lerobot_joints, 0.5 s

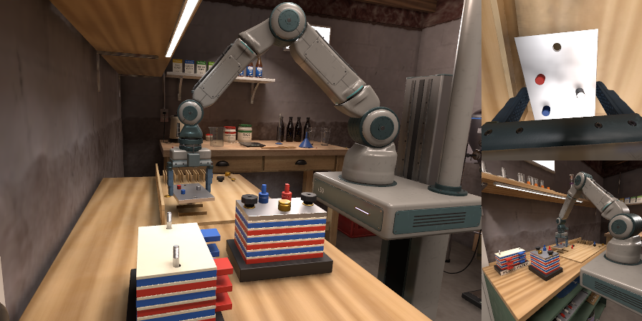R joints 14 40 2 100 -3 40 72, 576 -115 937, 0 0 -100, -99 -13 0, 100. Torso joints 590. Base. Camera 680 756 1180, -28 -95 -17, -96 27 4
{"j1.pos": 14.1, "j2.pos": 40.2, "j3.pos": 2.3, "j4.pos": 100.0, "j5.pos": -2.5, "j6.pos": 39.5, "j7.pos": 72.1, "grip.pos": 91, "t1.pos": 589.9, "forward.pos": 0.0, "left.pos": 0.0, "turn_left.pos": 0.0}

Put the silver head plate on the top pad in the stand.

{"j1.pos": 10.1, "j2.pos": 29.4, "j3.pos": 8.9, "j4.pos": 102.5, "j5.pos": -5.8, "j6.pos": 48.1, "j7.pos": 59.5, "grip.pos": 78, "t1.pos": 590.0, "forward.pos": 0.2, "left.pos": 0.0, "turn_left.pos": 0.0}
